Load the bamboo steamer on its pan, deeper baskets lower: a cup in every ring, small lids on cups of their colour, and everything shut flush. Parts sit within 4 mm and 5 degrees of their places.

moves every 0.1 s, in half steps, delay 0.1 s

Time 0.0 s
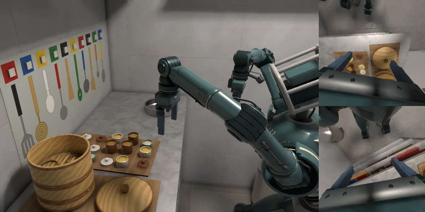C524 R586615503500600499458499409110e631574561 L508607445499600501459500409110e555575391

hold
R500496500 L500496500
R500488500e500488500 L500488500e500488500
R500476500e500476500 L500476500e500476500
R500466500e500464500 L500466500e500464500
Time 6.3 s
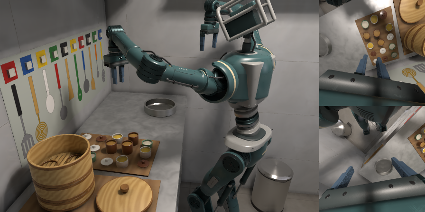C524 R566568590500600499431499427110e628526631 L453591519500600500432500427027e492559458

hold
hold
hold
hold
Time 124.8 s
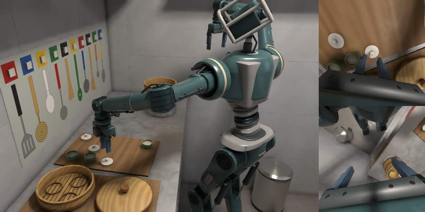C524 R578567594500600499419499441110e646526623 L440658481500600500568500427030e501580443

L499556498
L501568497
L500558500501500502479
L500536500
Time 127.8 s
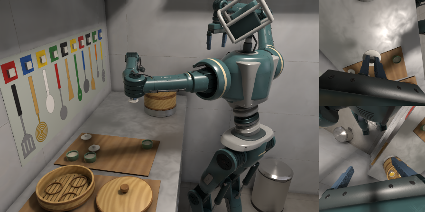C524 R578567593500600499419499441110e646526623 L465628556500600500568500427015e475583482

L542466630
L542470632
L544474631
L544482631
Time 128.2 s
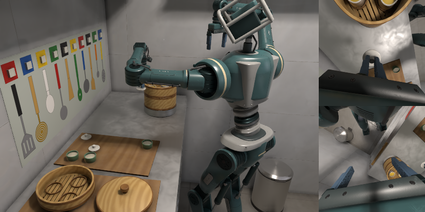C524 R578567594500600499419499441110e646526623 L475620587500600499568499427015e473580510

L542490632e539484629
L542502630e551484620
L539508622
L531512595
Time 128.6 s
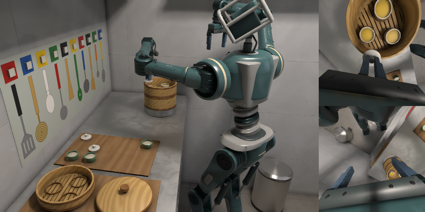C524 R578568594500600499419499441110e646526623 L485618614500600499568499427015e481577537

L520510563
L507508529
hold
L498502501
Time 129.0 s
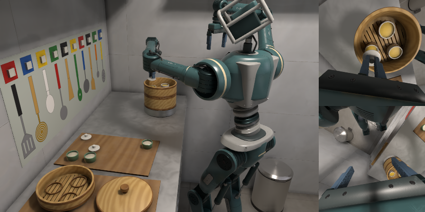C524 R578567594500600499419499441110e646527623 L488620625500600500568500427015e490576551

hold
L500500500
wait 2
L501524502
L503546501
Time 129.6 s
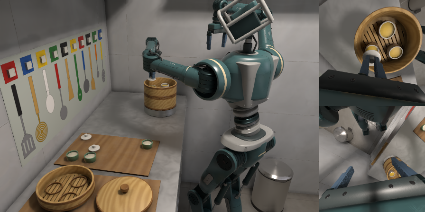C524 R578567594500600499419499441110e646527623 L488620625500600500568500427015e490577551

L503552501
L500542500
L500532500
L500526500
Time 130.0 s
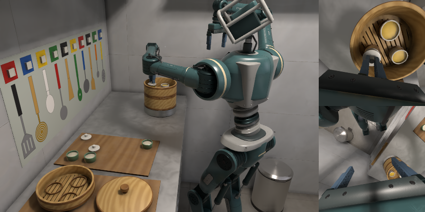C524 R578567594500600499419499441110e646527623 L489629625500600500568500427015e489581551

L500514500
hold
hold
hold
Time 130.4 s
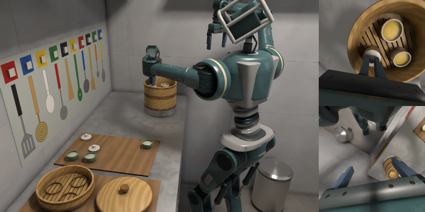C524 R578567593500600499419499441110e646527623 L489632625500600500568500427015e489583550

hold
hold
hold
L500500500
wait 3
L500500500500500500510
hold
hold
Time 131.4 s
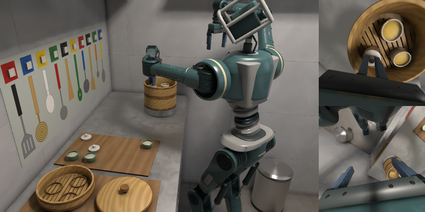C524 R578567594500600499419499441110e646527623 L489632625500600500568500427023e489583550

hold
L500492500
L500470500
L495450491500500500505
L482442470
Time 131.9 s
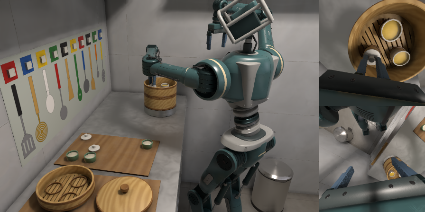C524 R578567594500600499419499441110e646527623 L489630625500600500568500427025e489581550

L465454443
L448478411
L435502388
L430518379
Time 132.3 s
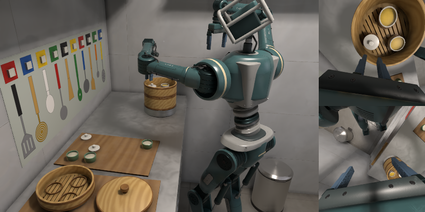C524 R578567594500600499419499441110e646527623 L482621614500600500568500427030e483578540

L430526381
L433532382
L434534384
L434538384
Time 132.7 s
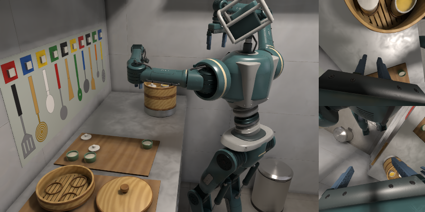C524 R578567594500600499419499441110e646527623 L468625590500600500568500427030e474581515

L434540384
L432542385
L433542387
L434544386
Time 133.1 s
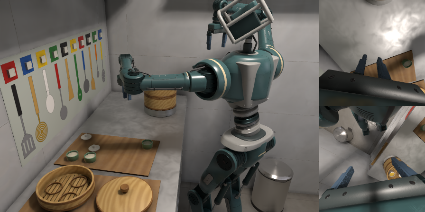C524 R578567594500600499419499441110e646527623 L453634565500600500568500427030e473585493

L434544386
L433546387
L433548387
L434548386
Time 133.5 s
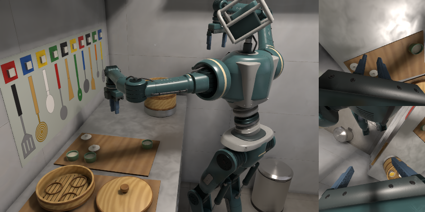C524 R578567593500600499419499441110e646527623 L439643542500600500568500427030e477587476

L436546390
L439546393500500500500
L443542404
L457532429
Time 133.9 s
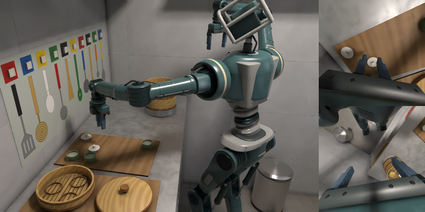C524 R578567593500600499419499441110e646527623 L427652521500600500568500427030e481587468

L474520456
L490510480
L496502495
hold
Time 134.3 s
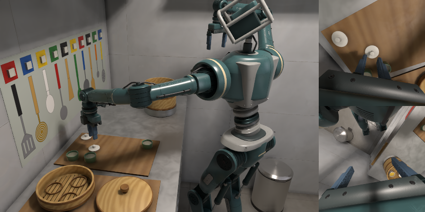C524 R578567594500600499419499441110e646527623 L420658508500600500568500427030e481588467

hold
hold
L499526498
L499554498
L499566498
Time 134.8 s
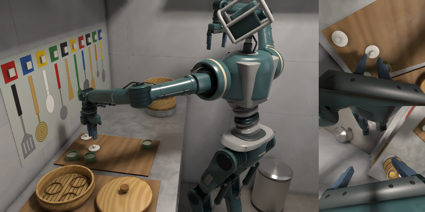C524 R578567594500600499419499441110e646527623 L419658508500600500568500427030e481588468

L500558500500500500479
L499534498e494502511
L500514500500500500500
hold
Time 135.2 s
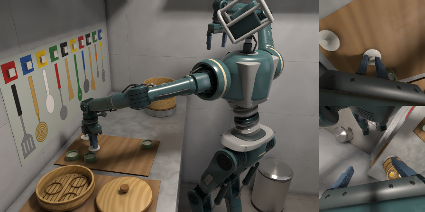C524 R578567594500600499419499441110e646527623 L419671507500600500568500427018e480590471

hold
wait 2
L502500499500500500504
hold
L500500500
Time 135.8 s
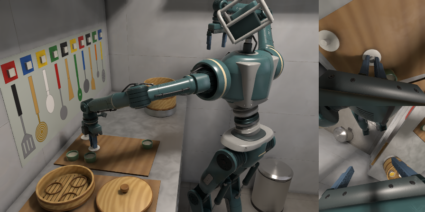C524 R578567594500600499419499441110e646527623 L419671507500600500568500427015e480590471

hold
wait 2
L501482504
L508464510
L524446529
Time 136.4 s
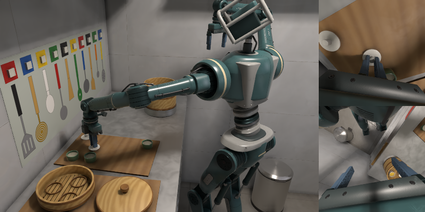C524 R578567594500600499419499441110e646527623 L420669508500600500568500427015e480590470

L542438552
L560432573
L569428585
L576426591
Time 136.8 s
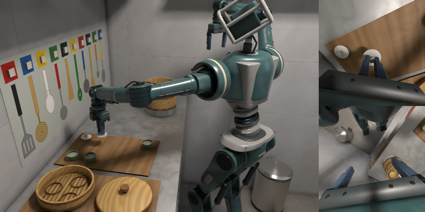C524 R578567594500600499419499441110e646527623 L429656519500600500568500427015e481587467

L577428594
L580432596
L580436596
L580440596
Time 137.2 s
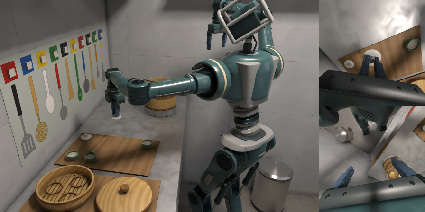C524 R578567594500600499419499441110e646527623 L446641539499600500568500427015e480586470

L581442597e475488563
L581446599e476486576
L582448601e481486584
L585454602e484484596
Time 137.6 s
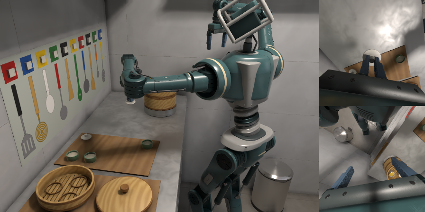C524 R578567593500600499419499441110e646526623 L463629559500600500568500427015e475584483

L585456602
L587464603
L588470605
L588476605
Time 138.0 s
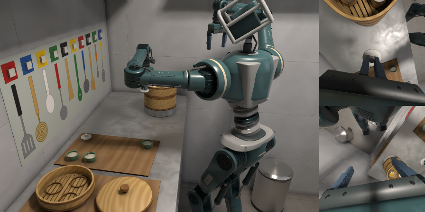C524 R578567593500600499419499441110e646527623 L481621581500600499568499427015e473581505

L588484605
L585498604
L581508597503500501500e539488601
L563512574e535494579
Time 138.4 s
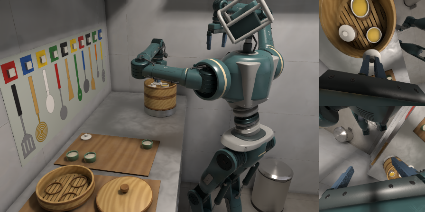C524 R578567594500600499419499441110e646526623 L499618602500600499568499427015e478578529

L541508551e526496550
L518506525e513500523
Le505500507
hold
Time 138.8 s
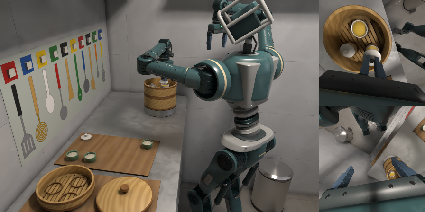C524 R578568594500600499419499441110e646527623 L507620612500600500568500427015e483577541

hold
hold
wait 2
L500524496
L502546495
